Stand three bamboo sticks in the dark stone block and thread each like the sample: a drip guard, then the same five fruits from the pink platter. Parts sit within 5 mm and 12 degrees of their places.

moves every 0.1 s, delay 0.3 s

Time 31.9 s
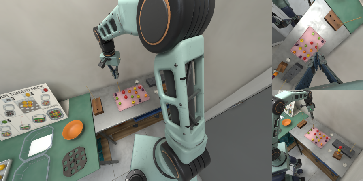C552 R466607370500600509401499514002e515508297

R546501527
R547501526501500499500
R548502526
R547502527
R546502527
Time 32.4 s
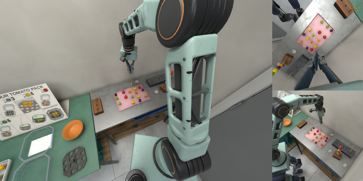C552 R492608385501600509401499514002e524509302

R547502526
R548501527
R547501527
R546502527
R546502526
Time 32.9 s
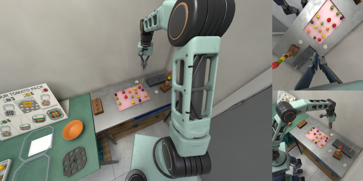C552 R518609399501600509401500514002e532514310

R546501526
R544501525
R539501523
R528500517
R518500511
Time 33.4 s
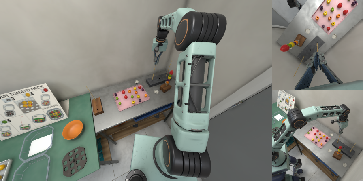C552 R543609413501600509401500514002e542524320

R508500505
hold
hold
hold
R500500500
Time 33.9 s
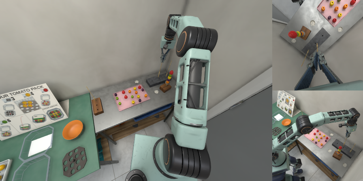C552 R557610421501600509401500514002e548533327

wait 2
R504502499
R508504498
R509507498
R506509499
R502510500
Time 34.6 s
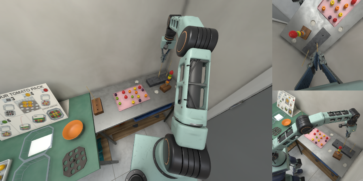C552 R558610421502600510401500514002e548532327

R501508500
R500504499
hold
R500504500
hold
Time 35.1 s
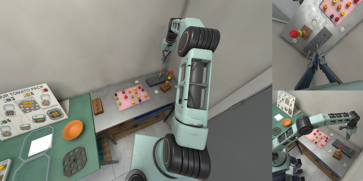C552 R560614420502599510401500514002e549533327

hold
R500501500
R499497500499500500500
R496493501
R494490501
R492492502
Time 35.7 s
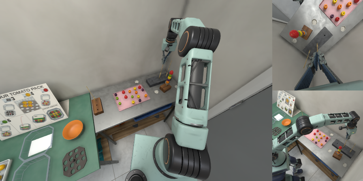C552 R560613420502599510401500514002e549532327

R493495502
R496498501
hold
hold
hold
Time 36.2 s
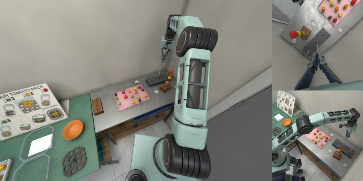C552 R557610421502600509401500514002e548533327

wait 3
R504502499
R508504499
R509507499
R507510498
R503510499
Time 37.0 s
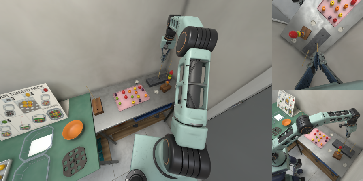C552 R558610421502600509401500514002e548533327

R501507500
R500504500
hold
hold
hold
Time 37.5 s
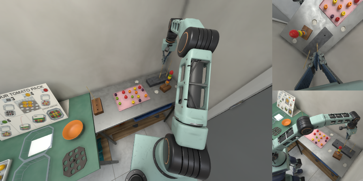C552 R560614420502600509401500514002e549533327

R500506500
R500512500
R500515500
R500513500500500500514
R500508500
hold
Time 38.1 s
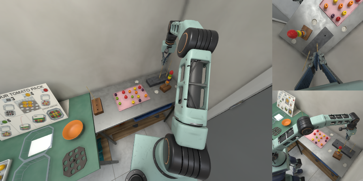C552 R560618420502600509401500514002e549534328

hold
hold
hold
R500493500
R500485498
R498473491
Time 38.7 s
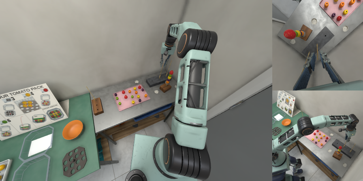C552 R560621420502600509401500514020e549535328

R495467481500500500497
R491469467
R487477456499499501500
R482485452
R477491452498500500500e493468461
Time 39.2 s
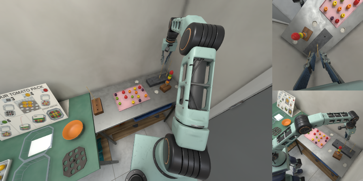C552 R559611416502600510401500514019e548528323

R468495457498500500500
R461497464498499500500
R454498470
R451499474
R450499478498499501500
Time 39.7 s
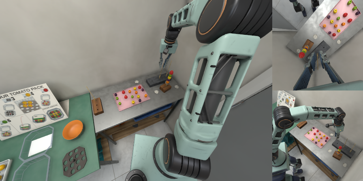C552 R548603392501600509401500513017e544508302

R449500481
R447501483498499501500
R446501484498499500500
R447501486498499500500
R447502487
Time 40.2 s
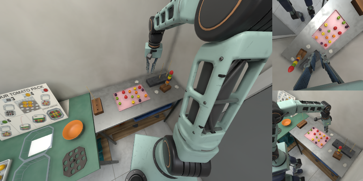C552 R522602379501600507401500512017e536503292

R446502488499499501500
R446501488
R447502488499499501500
R446501488
R446502488499499500500
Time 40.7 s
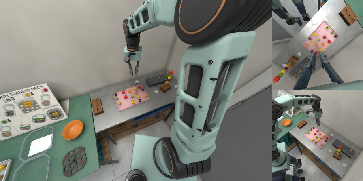C552 R492603371500600505401500510017e527504293

R446502488499499500500
R446502487499499501500
R447501487499499501500
R447501488
R446502488500499500500
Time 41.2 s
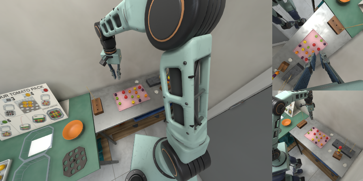C552 R463604365500600503400500509017e516508298

R446502488499499501500
R447502488499499501500
R450502489
R455502489500499501500
R466501492
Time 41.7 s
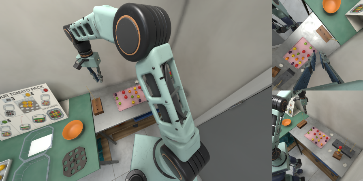C552 R434605358500600501400500507017e501517302

R479501495
R491500498
hold
R500500501
hold
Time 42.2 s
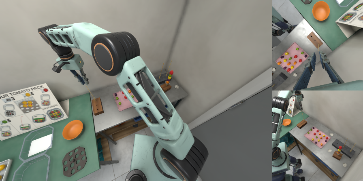C552 R414605353500600500400500506017e487528304

hold
hold
hold
R499507499
R499516499
R499526499
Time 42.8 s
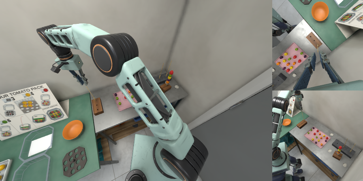C552 R413605353499600500400499506017e486529304

R499530500
R500528500
R500522500
R500512500
hold
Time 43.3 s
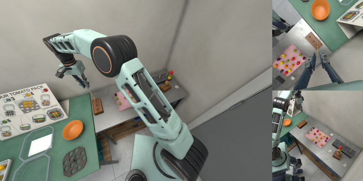C552 R412615353499600500400499506017e485530305

hold
R500500500500500500483
R500500500
hold
hold
